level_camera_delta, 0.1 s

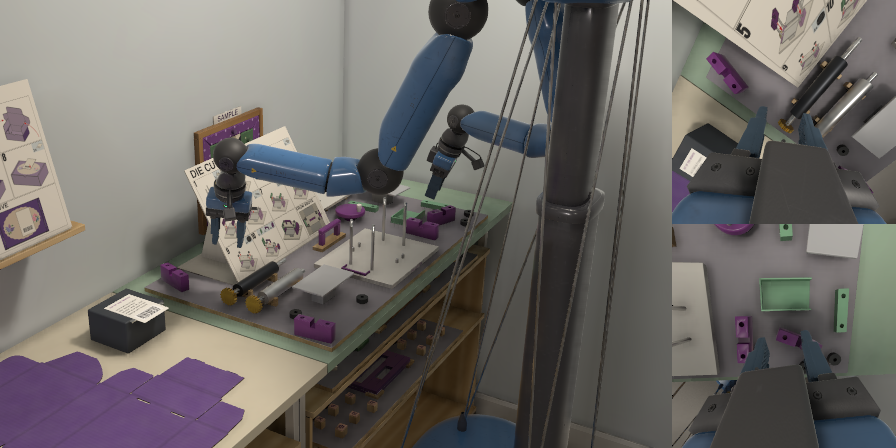R 276 881 2300, -25 95 20, 36 -10 93, 46. L -235 845 1880, -9 97 23, 99 10 -7, 46. Base. Camera 1001, 0 39 92, 100 -1 0

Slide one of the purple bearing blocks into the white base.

R491513455504513519500 L515479500484530498500 B500500500
